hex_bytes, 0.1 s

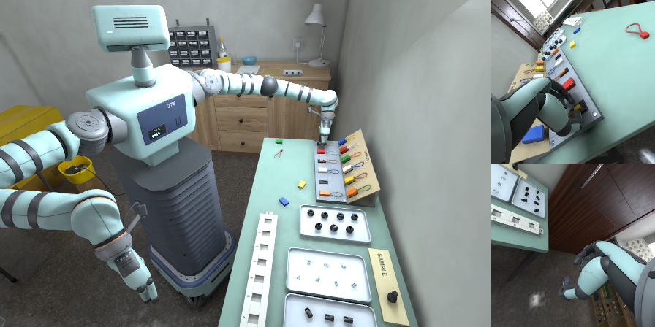R -237 525 248, 0 100 0, 64 0 -77, 16, tips 14 19 91, 14 60 92, 5 36 62. L 311 669 971, -7 100 -1, 10 1 99, 7, tips 15 -26 91, 15 -54 92, 5 -36 62. Base. Camera 688, -4 62 79, 100 6 0

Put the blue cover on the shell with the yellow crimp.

800800800800800800CA78008008008008008008008008008027FE7BA8018017F2E447F98278007FA7E07FA800800800800800800
